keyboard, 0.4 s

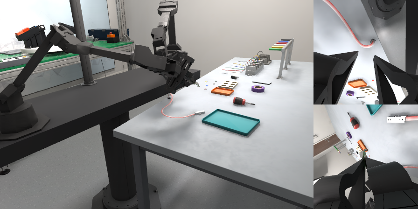R 128 272 882, 59 51 62, -54 82 -17, 2. L 47 327 1047, 22 98 4, -18 0 98, 32. Camera 413, -2 38 92, 100 5 0

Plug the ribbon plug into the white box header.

R> x2 L> a18 f33 w18 i1 e5 l7
